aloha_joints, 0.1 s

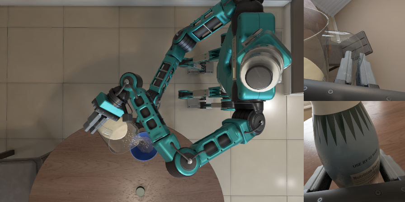R joints 43 -18 -60 63 -123 33 -30, 433 329 119, 19 92 -35, 98 -20 0, 83. L joints 118 26 -109 93 39 -105 -35, 601 243 424, 68 71 -20, 61 -40 68, 14. Torso joints 147. Camera 394 164 1249, 0 -1 -100, -100 0 0
[2.062, 0.457, -1.910, 1.623, 0.674, -1.836, -0.618, 0.15, 0.742, -0.308, -1.051, 1.105, -2.148, 0.584, -0.522, 0.88, 0.147]

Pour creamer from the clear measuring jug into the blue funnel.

[2.049, 0.426, -1.914, 1.581, 0.684, -1.829, -0.649, 0.00, 0.743, -0.307, -1.050, 1.105, -2.147, 0.585, -0.522, 0.83, 0.147]
